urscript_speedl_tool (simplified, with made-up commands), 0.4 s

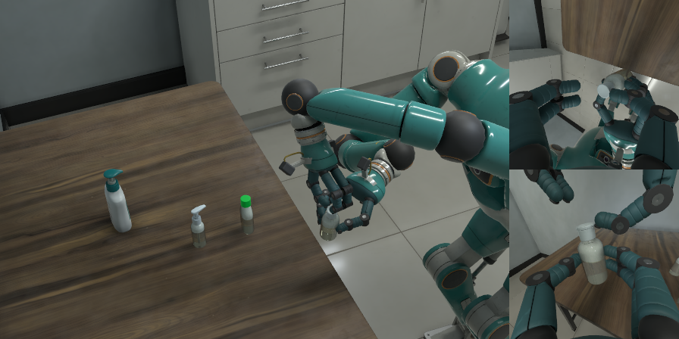R 116 1025 1005, -68 14 -72, -72 -1 69, 30, tips 0 -26 145, 12 20 146, -12 23 146. L 114 966 980, 26 87 -42, -40 49 77, 37, tips 0 29 131, 12 -25 130, -12 -25 130. Camera 1202, -3 66 75, 100 4 0

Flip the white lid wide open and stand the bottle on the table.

right: speedl(in_tool([0.000, 0.000, 0.000, 0.00, 0.00, 0.00]), a=5)
right: rq_move(224)
right: set_thumb([0.000, 0.000, 0.000])
right: set_index([0.000, 0.000, 0.000])
right: set_middle([0.000, 0.000, 0.000])
left: speedl(in_tool([0.001, -0.014, -0.012, 0.06, -0.01, 0.00]), a=5)
left: rq_move(202)
left: set_thumb([0.000, 0.005, 0.005])
left: set_index([0.000, 0.000, 0.000])
left: set_middle([0.000, 0.000, 0.000])
